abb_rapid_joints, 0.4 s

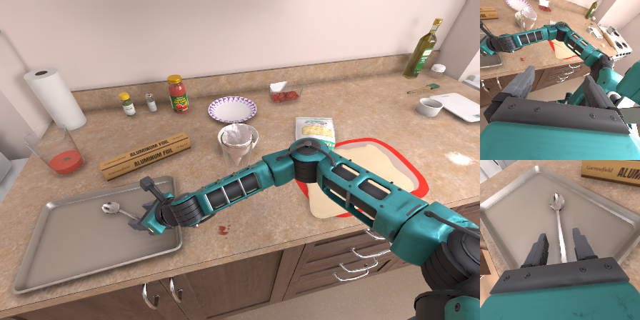R joints 82 30 -97 83 -147 46 69, 673 -104 950, 80 16 -58, 19 -98 0, 49. L joints 77 36 -19 129 -67 83 31, 271 52 1277, 6 -89 -46, -94 -20 26, 94. Torso joints 201. Camera 255 41 1499, 38 -60 -70, -85 -52 -1
T_ROB_R: MoveAbsJ [82.2,29.7,-96.7,82.8,-146.6,45.6,69.3], vmax, fine, tool0;
T_ROB_R: g_MoveTo 48.7;
T_ROB_L: MoveAbsJ [76.8,35.8,-18.5,129.4,-66.6,82.9,30.7], vmax, fine, tool0;
T_ROB_L: g_MoveTo 94.0;
Set_torso [201.2];

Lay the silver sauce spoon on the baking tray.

T_ROB_R: MoveAbsJ [91.1,36.0,-95.4,96.0,-138.9,54.2,67.8], vmax, fine, tool0;
T_ROB_R: g_MoveTo 69.7;
T_ROB_L: MoveAbsJ [77.2,35.6,-18.6,129.0,-66.5,83.0,30.9], vmax, fine, tool0;
Set_torso [199.1];
